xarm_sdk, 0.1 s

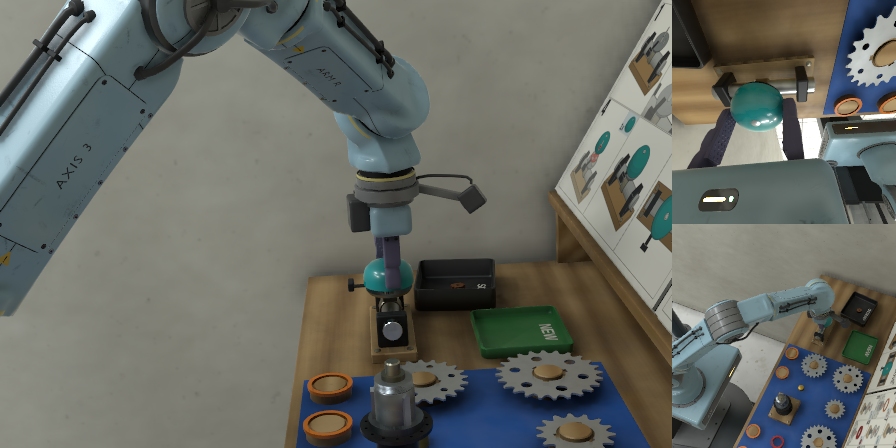R 470 352 84, 0 0 -100, 11 -99 0, 56. Camera 440 -597 440, -3 96 -29, 100 0 -8
arm.set_servo_cartesian([469.8, 351.8, 84.5, -179.7, 0.1, 6.4])
arm.set_gripper_position(666)

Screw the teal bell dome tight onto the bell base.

arm.set_servo_cartesian([468.2, 350.9, 84.5, -179.7, 0.1, 4.4])
arm.set_gripper_position(555)
